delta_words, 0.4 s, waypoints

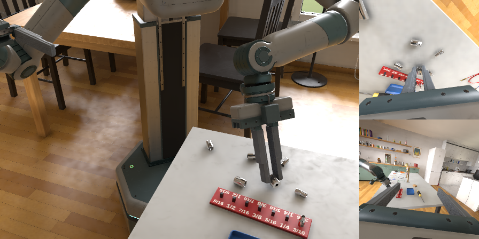R -301 284 612, 80 7 -59, -59 0 -80, 128. L 199 548 584, 16 87 -47, 94 0 33, 19. Camera 1373, 0 56 83, 100 1 0

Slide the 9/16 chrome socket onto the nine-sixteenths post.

R right 0 tipaway 0 L left 2 up 37 near 1 ccw 2 tipleft 1 close 18
